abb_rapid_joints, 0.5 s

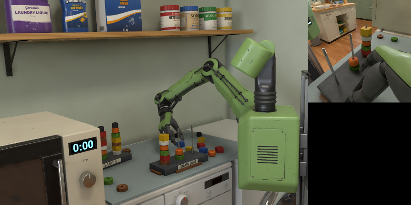R joints -40 135 81 87 97, 398 -328 96, -56 14 -82, 26 97 -2, 35, tips 15 12 125, 15 81 125, 6 44 74, -10 40 66. Torso joints 525. Base. Camera 82 1069 508, 28 -94 -17, -96 -28 -5
MoveAbsJ [-39.5,135.3,81.5,87.2,96.8], vmax, fine, tool0;
g_MoveTo 35.0;
Set_thumb [14.8,12.5,124.7];
Set_index [14.8,81.4,125.4];
Set_middle [6.4,43.6,73.9];
Set_ring [-9.9,40.5,65.8];
Set_torso [524.6];
Set_base [0.0,0.0,0.0];

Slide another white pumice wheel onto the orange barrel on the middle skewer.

MoveAbsJ [-53.8,140.7,66.8,99.2,80.2], vmax, fine, tool0;
g_MoveTo 35.1;
Set_thumb [14.9,12.6,124.7];
Set_index [14.8,81.8,125.2];
Set_middle [6.4,43.9,73.7];
Set_ring [-9.9,40.5,65.9];
